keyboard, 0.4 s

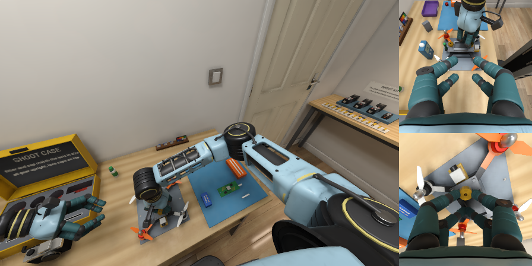R -154 584 206, 0 100 7, -100 -1 7, 15, tips 19 -15 129, 19 16 130, -19 5 130, -19 -4 130. L -318 468 142, 72 62 32, 41 0 -91, 26, tips 19 21 131, 19 -21 131, -19 -21 131, -19 21 131. Base. Camera 1460, 0 67 75, 100 0 0

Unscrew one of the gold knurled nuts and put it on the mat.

R> a6 s1 i1 q18 x15
